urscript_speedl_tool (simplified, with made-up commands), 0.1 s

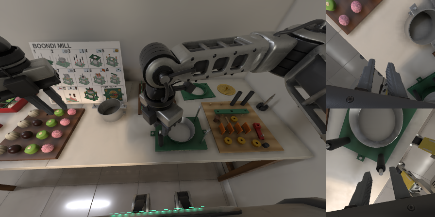R -7 304 183, 1 100 1, 67 0 -74, 33. L -307 233 206, 0 100 0, 79 0 61, 22. Base. Camera 1294, 0 75 66, 100 0 0

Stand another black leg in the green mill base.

right: speedl(in_tool([0.157, 0.031, -0.156, 0.00, 0.00, 0.00]), a=5)
right: rq_move(167)
left: speedl(in_tool([0.000, 0.000, 0.000, 0.00, 0.00, 0.00]), a=5)
left: rq_move(204)
set_base([0.000, 0.000, 0.00])
